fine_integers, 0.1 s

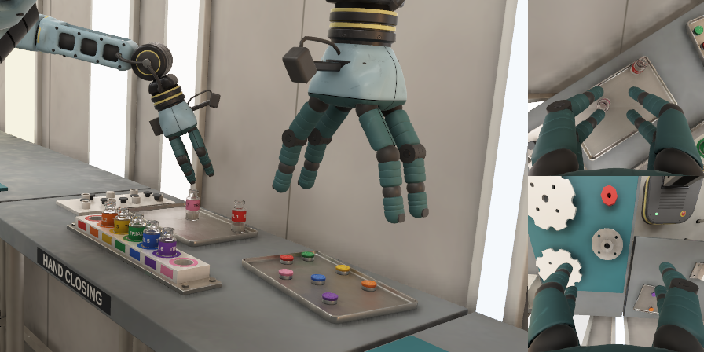R 316 -495 214, 0 0 -100, 0 100 0, 112, tips 19 -66 131, 19 66 131, -19 66 131, -19 -66 131. L 623 90 107, 34 -27 -90, -61 -79 1, 32, tips 19 24 131, 19 -24 131, -19 -24 131, -19 24 131. Base. Camera -165 -859 332, 70 69 -18, 71 -70 7
31556,-49497,21350,-2,-31399,-31,11170,1857,-6585,13116,1857,6570,13121,-1857,6570,13121,-1857,-6569,13122,62336,9026,10708,27684,-9473,6276,3201,1857,2402,13115,1857,-2419,13130,-1857,-2383,13137,-1857,2359,13132,0,0,0

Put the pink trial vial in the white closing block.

31546,-49491,21358,-2,-31402,-16,11170,1857,-6583,13116,1857,6567,13122,-1857,6567,13122,-1857,-6567,13122,64347,10624,9401,27719,-9475,6395,3201,1857,2443,13111,1857,-2451,13122,-1857,-2393,13131,-1857,2369,13127,-17,23,1
